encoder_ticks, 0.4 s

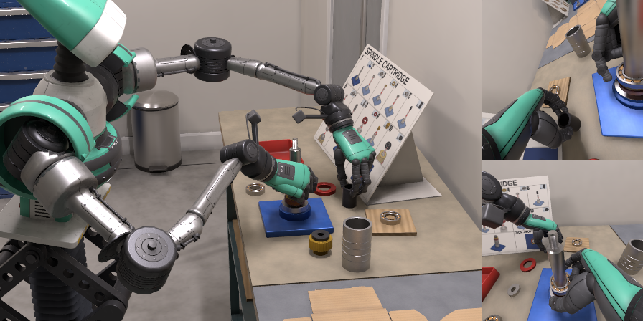R joints 61 29 -63 111 -145 62 -92, 512 86 81, 1 64 -77, 100 -2 0, 38, tips 15 10 125, 15 82 125, 6 43 73, -10 41 66, -22 39 59. L joints 97 43 -96 73 108 -49 -28, 635 168 48, 0 0 -100, -62 78 0, 26, tips 16 -26 124, 24 -68 125, 6 -67 125, -10 -42 56, -22 -42 51. Torso joints 232. Camera 600 -1528 875, -12 91 -41, 99 12 -2
2747,2378,1330,3313,395,2749,1006,38,15,10,125,15,82,125,6,43,73,-10,41,66,-22,39,59,3152,2534,951,2881,3273,1491,1730,26,16,-26,124,24,-68,125,6,-67,125,-10,-42,56,-22,-42,51,232

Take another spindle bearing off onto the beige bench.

2746,2383,1331,3317,396,2749,1006,27,15,18,124,15,73,126,6,43,74,-10,41,66,-21,39,59,3152,2533,951,2880,3273,1492,1730,12,16,-28,124,23,-67,125,6,-66,125,-11,-43,56,-21,-42,51,232
